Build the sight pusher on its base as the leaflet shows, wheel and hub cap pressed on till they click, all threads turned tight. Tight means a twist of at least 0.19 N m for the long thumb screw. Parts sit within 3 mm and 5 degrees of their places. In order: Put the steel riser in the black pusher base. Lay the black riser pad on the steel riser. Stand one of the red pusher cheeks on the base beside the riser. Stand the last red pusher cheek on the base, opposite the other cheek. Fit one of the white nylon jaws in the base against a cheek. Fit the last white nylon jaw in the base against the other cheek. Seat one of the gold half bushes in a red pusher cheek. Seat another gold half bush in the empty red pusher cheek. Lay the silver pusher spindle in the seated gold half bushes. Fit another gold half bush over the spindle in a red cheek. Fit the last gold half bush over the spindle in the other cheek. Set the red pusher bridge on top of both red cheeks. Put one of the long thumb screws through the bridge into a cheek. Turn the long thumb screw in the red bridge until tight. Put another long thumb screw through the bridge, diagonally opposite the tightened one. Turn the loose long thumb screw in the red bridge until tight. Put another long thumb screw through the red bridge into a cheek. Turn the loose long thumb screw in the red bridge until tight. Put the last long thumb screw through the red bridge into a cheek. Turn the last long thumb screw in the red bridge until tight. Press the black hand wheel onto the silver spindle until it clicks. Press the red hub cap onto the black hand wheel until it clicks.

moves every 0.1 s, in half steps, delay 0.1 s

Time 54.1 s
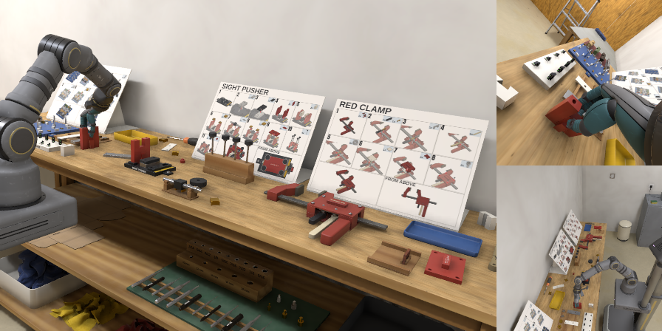C516 R360589627500600500419500559011t513526604i521549606m506550605e375516541

R500432500498518499500
R500412500498530499500
R501404498498538499500
R505404497499544498500
R508414494498546499500
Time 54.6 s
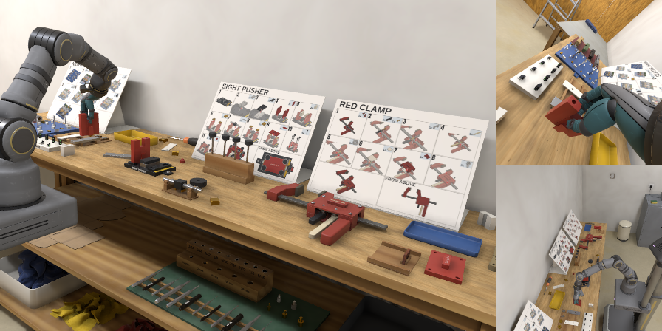C516 R360575627500600499430501571011t513525604i521549606m506550605e371511535

R521436485496546499500
R532458478496546499500
R543478469496546499500
R549488467498544499500
R553496463498544499500
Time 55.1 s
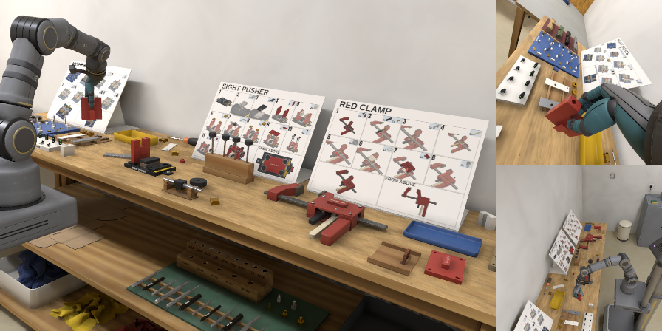C516 R365562624500600497459503591011t513525604i521549606m506550605e366505526

R555498462496546499500
R555498462496546499500
R553498461496546501500
R554498464496544501500
R553498463496544501500
